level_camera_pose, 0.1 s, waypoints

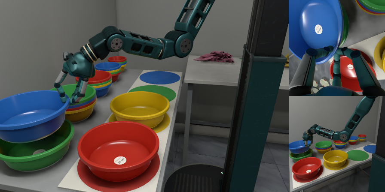R -244 315 683, -35 93 -11, 89 37 27, 4, tips 0 -19 152, 6 3 151, -5 3 150. Base. Camera 495, 0 40 91, 100 1 0
R439579421465593489589537527004t500500500i500500500m500500500 B500500500

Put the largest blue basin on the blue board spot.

R444576423463593493591538519030t500529482i468482470m531483471
